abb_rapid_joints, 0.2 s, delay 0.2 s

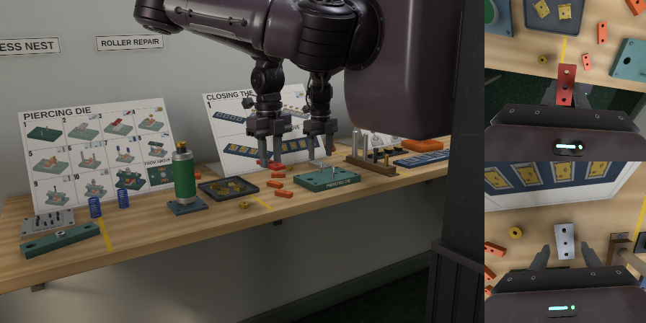R joints 98 22 -121 75 -64 13 144, 562 -147 47, 1 0 -100, 2 -100 0, 62. L joints 111 45 -116 128 -72 5 -4, 365 161 121, 0 0 -100, 8 -100 0, 31. Torso joints 778. Base. Camera -466 633 399, 87 -41 -28, -44 -90 -5
T_ROB_R: MoveAbsJ [97.5,21.5,-120.8,75.4,-64.3,13.0,144.1], vmax, fine, tool0;
T_ROB_R: g_MoveTo 61.6;
T_ROB_L: MoveAbsJ [110.9,44.9,-116.2,128.3,-72.1,4.6,-4.3], vmax, fine, tool0;
T_ROB_L: g_MoveTo 31.4;
Set_torso [778.5];
Set_base [0.0,0.0,0.0];

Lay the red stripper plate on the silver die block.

T_ROB_R: MoveAbsJ [95.6,21.1,-121.0,74.1,-63.2,12.1,144.0], vmax, fine, tool0;
T_ROB_L: MoveAbsJ [111.0,44.9,-116.1,128.3,-72.1,4.7,-4.3], vmax, fine, tool0;
T_ROB_L: g_MoveTo 0.0;
Set_base [0.2,0.1,0.0];
